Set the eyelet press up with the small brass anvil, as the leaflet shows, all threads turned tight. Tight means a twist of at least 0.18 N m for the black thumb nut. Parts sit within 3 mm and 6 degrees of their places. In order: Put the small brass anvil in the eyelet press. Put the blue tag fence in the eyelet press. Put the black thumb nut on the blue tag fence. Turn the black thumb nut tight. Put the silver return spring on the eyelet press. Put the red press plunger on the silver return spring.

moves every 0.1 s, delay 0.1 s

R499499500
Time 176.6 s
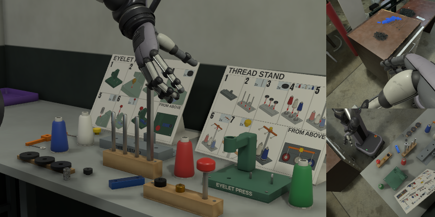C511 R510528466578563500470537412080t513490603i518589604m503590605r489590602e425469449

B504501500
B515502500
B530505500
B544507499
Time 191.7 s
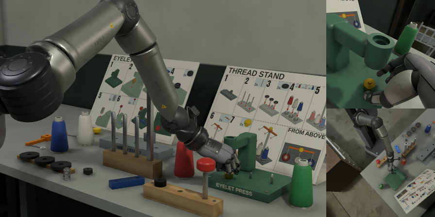C511 R543602561527583549587501451021t513515605i513563605m505536562r491534555e476503526

R497494496
hold
hold
hold
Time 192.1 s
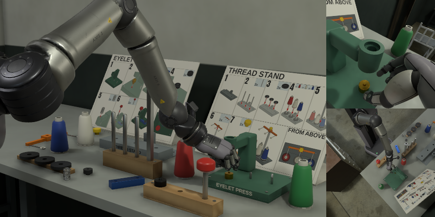C511 R541598559527583549587501451021t513515605i513563605m505536562r491534555e475501525

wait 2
Rt500497501i501504501m500500504
Rt500490501i501513501m499504518
Rt500481500i503517500m498523536
Rt500479498i503520498m499544537
Rt500484497i505514498m500544523
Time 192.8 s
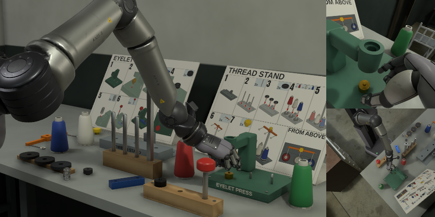C511 R541598559527583549587501451039t513506606i514575606m504540582r491534555e475501525

Rt500491498i505508499m502533507
Rm502516500
hold
Rt500504501i500498500m500499499
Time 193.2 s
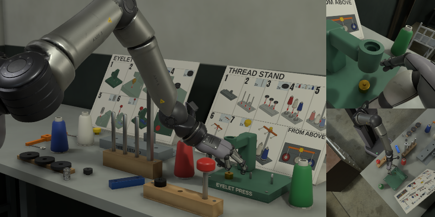C511 R541598559527583549587501451080t512489603i520588605m505587606r491534555e475501525

R495498499t500512501i500490500m500489500
R488498497t500514501i500489500m500488500
R475497491499503501500t500513500m500487500
R461496483498507502500t500512500i500491499m500488500
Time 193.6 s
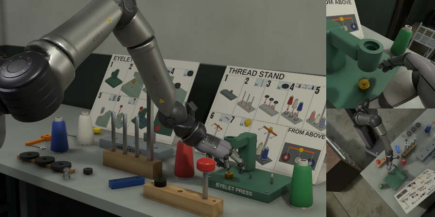C511 R540598558527583549587501451066t513500605i520577606m505580605r491534555e475500525

R448494476496512503500t500506500i500489500m500488500
R440493471495516503500t500506500i500495500m500495500
R434492471494518504500t500505500i500495500m500496500
R431492474493519505500t500505500i500499500m500499500
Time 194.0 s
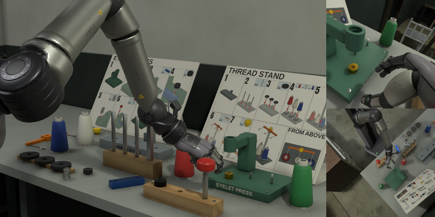C511 R527597552529585544582502442044t513510605i520567605m505567605r491534555e467495525

R428492481493519505500t500499500
R426493490493519506500t500502500i500498500m500498500
R426494502494519506500t500508499i500495499m500495499r500500498
R427496513494519507500t500502500i500499500m500499500r500499500
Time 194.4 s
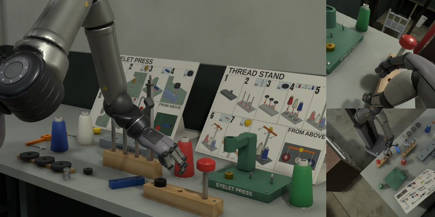C511 R505595545533589532568501427040t513513605i520566605m505565605r491534555e458489524

R432500525495519507500t500499500r500500501e493510511
R439504533495518507500r500500501e495519518
R451509536496515506500e495525521
R465513534497511505500e498528521
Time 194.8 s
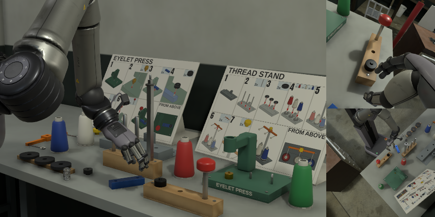C511 R484594551533592520551500414036t513515604i520564605m505564605r491534556e455490526

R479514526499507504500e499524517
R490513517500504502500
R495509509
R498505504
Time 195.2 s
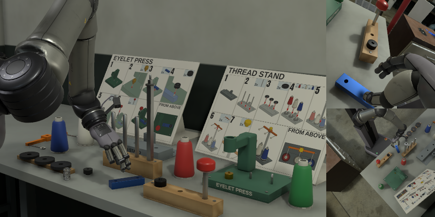C511 R475598559530594514543500410037t513514604i520564605m505564605r491534556e454498532

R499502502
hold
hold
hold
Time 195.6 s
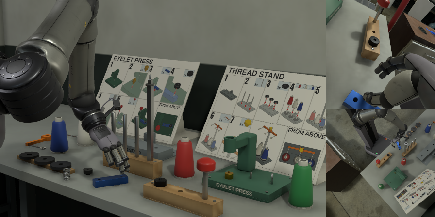C511 R475600561530594514542501409037t513514604i520564605m505564605r491534556e454500533

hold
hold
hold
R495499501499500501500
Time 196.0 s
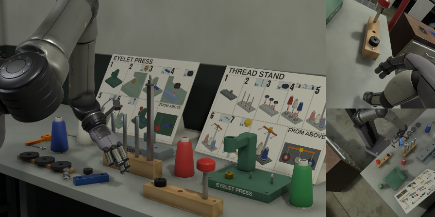C511 R475600561530594515542501409037t513514604i520564605m505564605r491534556e454500533

R490498502499500502500
R480495506497500505500
R471493509496500508500e505503501
R464491511495500511500e510506502
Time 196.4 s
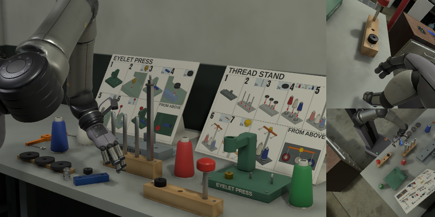C511 R471599562527595513542500409037t513514604i520564605m505564605r491534556e454500533

R462492512494500512500e509509503
R466495511495500511500
R471500510496500509500
R481504507497500506500
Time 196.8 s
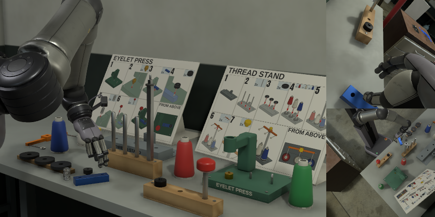C511 R460597566515599507542500409037t513514604i520564605m505564605r491534556e456502534

R489506504
R495505501499500502500
R498503500
hold
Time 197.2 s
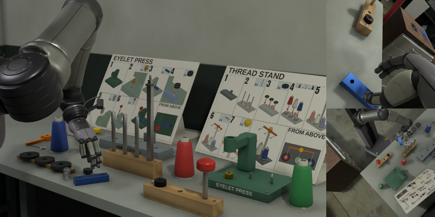C511 R456599567511599505542500409037t513514604i520564605m505564605r491534556e456505536

hold
hold
R499504500
R497508501500501500500
R495515502e502515506
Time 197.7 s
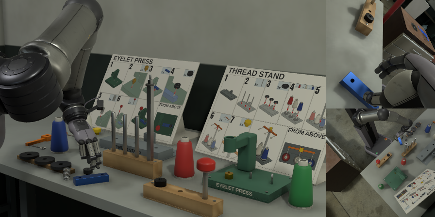C511 R456600567511599505542500409037t513514604i520564605m505564605r491534556e456506536

R494519503501502499500e505520507
R496521503
R499520502
R500516501
